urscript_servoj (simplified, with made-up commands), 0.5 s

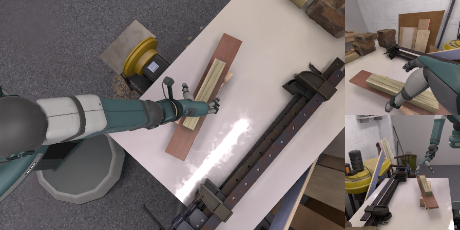R joints -61 52 100 -22 60, 356 600 1032, -25 62 -74, 95 29 -8, 96, tips 15 -12 123, 21 105 124, 5 106 125. Torso joints 816. Camera 418 386 1914, -9 11 -99, 74 67 0
servoj([-1.0579, 0.9007, 1.7475, -0.3856, 1.0462])
rq_move(0)
set_thumb([0.015, -0.012, 0.123])
set_index([0.021, 0.105, 0.124])
set_middle([0.005, 0.106, 0.125])
set_torso([0.816])

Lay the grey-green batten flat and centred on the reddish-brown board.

servoj([-1.0543, 0.6948, 1.9735, -0.4061, 1.0444])
set_index([0.021, 0.106, 0.124])
set_middle([0.005, 0.107, 0.125])
